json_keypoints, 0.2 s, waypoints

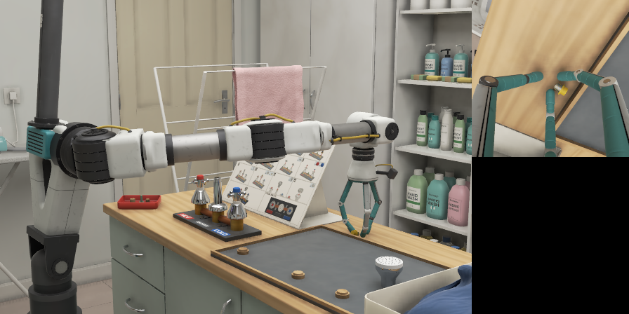R 742 -386 892, 0 0 -100, -100 5 0, 26, tips 0 -20 200, 17 10 199, -17 10 200. Base. Camera -575 -1607 1430, 58 79 -18, 81 -59 -1
{"arm": {"points": [742.3, -386.4, 1012.4, 765.4, -387.7, 892.4, 719.0, -385.1, 892.4], "thumb": [0.0, -20.0, 199.7], "index": [16.8, 9.7, 199.5], "middle": [-17.0, 9.7, 199.7]}, "base": [0.0, 0.0, 0.000]}

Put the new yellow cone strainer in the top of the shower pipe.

{"arm": {"points": [736.8, -384.7, 1014.1, 760.0, -384.7, 894.1, 713.0, -384.2, 894.2], "thumb": [0.0, -20.1, 200.1], "index": [17.4, 10.4, 199.8], "middle": [-17.4, 10.3, 200.0]}, "base": [-0.2, -0.2, 0.000]}
